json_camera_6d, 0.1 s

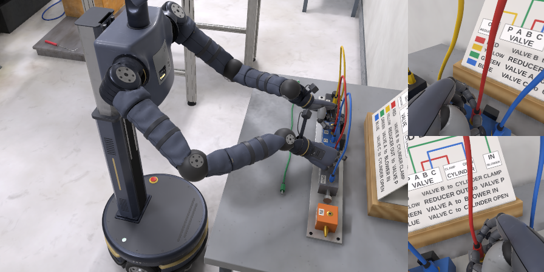R 446 62 1374, 57 10 82, 72 42 -55, 3, tips 18 34 106, 19 59 107, 6 46 62, -10 44 55, -22 42 51. L 477 -25 1464, 38 92 2, -86 36 -35, 4, tips 18 -33 106, 19 -58 109, 7 -45 62, -10 -43 55, -22 -42 51. Base. Camera 1057, -1 -74 -68
{"right": {"position": [0.446, 0.062, 1.374], "rotation": [0.401, -0.901, -0.165, 0.718, 0.421, -0.554], "gripper": 0.003, "thumb": [0.018, 0.034, 0.106], "index": [0.019, 0.059, 0.107], "middle": [0.006, 0.046, 0.062], "ring": [-0.010, 0.044, 0.055], "little": [-0.022, 0.042, 0.051]}, "left": {"position": [0.477, -0.025, 1.464], "rotation": [0.330, -0.114, -0.937, -0.864, 0.363, -0.349], "gripper": 0.004, "thumb": [0.018, -0.033, 0.106], "index": [0.019, -0.058, 0.109], "middle": [0.007, -0.045, 0.062], "ring": [-0.010, -0.043, 0.055], "little": [-0.022, -0.042, 0.051]}, "base": [0.000, 0.000, 0.000]}

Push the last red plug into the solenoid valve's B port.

{"right": {"position": [0.446, 0.068, 1.380], "rotation": [0.411, -0.898, -0.158, 0.719, 0.426, -0.549], "gripper": 0.000, "thumb": [0.019, 0.050, 0.097], "index": [0.022, 0.043, 0.097], "middle": [0.007, 0.046, 0.062], "ring": [-0.010, 0.044, 0.055], "little": [-0.022, 0.043, 0.050]}, "left": {"position": [0.477, -0.021, 1.468], "rotation": [0.332, -0.113, -0.936, -0.864, 0.363, -0.350], "gripper": 0.000, "thumb": [0.018, -0.041, 0.102], "index": [0.020, -0.047, 0.102], "middle": [0.007, -0.045, 0.062], "ring": [-0.011, -0.043, 0.056], "little": [-0.021, -0.041, 0.052]}, "base": [0.000, 0.000, 0.000]}
